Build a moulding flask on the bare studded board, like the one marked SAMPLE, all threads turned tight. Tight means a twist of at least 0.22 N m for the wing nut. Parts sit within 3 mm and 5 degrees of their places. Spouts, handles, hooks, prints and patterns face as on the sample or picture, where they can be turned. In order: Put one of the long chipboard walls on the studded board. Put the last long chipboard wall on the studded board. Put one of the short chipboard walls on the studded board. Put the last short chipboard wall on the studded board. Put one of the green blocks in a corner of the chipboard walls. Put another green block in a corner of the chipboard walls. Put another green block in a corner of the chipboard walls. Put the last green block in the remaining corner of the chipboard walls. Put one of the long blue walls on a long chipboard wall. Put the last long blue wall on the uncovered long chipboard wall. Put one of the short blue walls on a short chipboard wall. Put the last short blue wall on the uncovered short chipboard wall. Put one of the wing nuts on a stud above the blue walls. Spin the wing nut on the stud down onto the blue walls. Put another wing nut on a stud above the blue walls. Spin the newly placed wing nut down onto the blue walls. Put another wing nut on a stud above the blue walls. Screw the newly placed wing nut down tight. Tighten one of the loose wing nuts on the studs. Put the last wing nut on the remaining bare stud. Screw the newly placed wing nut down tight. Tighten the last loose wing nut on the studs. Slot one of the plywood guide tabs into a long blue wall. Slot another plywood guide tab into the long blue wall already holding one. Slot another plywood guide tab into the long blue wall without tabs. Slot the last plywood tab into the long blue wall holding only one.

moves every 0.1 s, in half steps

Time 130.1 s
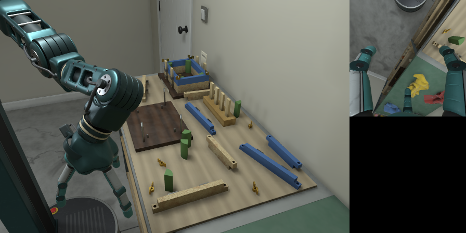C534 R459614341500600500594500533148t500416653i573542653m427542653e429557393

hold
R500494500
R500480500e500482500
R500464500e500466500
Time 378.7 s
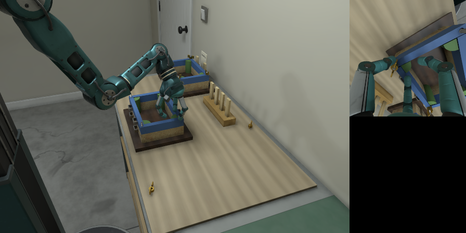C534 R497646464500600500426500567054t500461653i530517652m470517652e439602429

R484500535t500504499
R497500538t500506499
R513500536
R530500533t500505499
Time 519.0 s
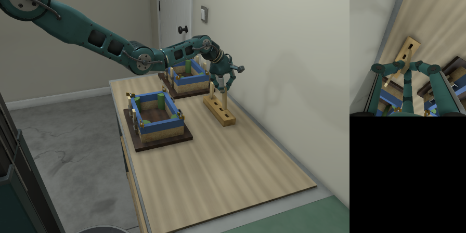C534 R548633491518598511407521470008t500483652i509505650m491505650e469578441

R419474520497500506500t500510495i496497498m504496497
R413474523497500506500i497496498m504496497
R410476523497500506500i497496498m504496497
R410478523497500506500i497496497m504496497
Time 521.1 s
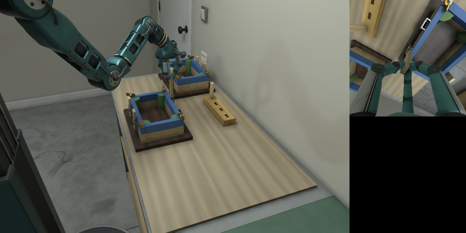C534 R493625506508599507405510469007t500483652i508505649m492505649e441594444

R500518500
R499520499
R500522500501498499500
R500526500
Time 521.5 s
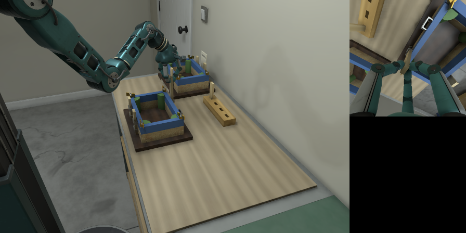C534 R493630506509599507406510468007t500483652i509505649m492505649e440595443

R500528500
R500526500
R500520500
R499514499t500510495i496497498m505496497
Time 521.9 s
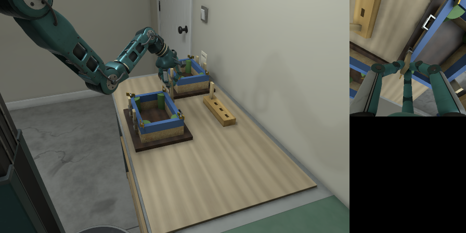C534 R493635506509599507406510468007t500483652i509505649m492505649e439596441

R500508500
hold
hold
Ri496496498m505496497
Ri496496498m505496497
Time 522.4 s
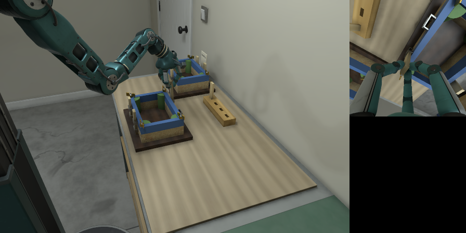C534 R493635506509599507406510468007t500483652i508505649m492505649e439596441

R500502497497502500500i497496497m505496497
R500506497i497496497m504496497
R500512500499502501500i497496497m504496497
R500518500i497496498m504496497
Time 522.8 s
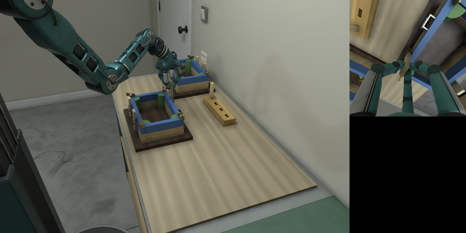C534 R493637505508600506405509469007t500483652i508505649m492505649e439596442

R500522500i497496498m504496497
R500526500i497496498m504496497
R500526500i497496498m504496497
R500524500i497496498m504496497
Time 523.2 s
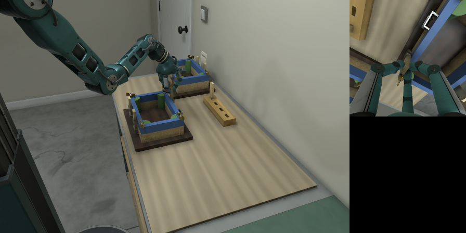C534 R493642506508600505405509470007t500483652i508505649m492505649e439597441

R500518500i497496498m504496497
R500510500t500508497i498497499m503497498
Rt500503499i499499499m501499499
R500502500t500499500i501500500m499500500
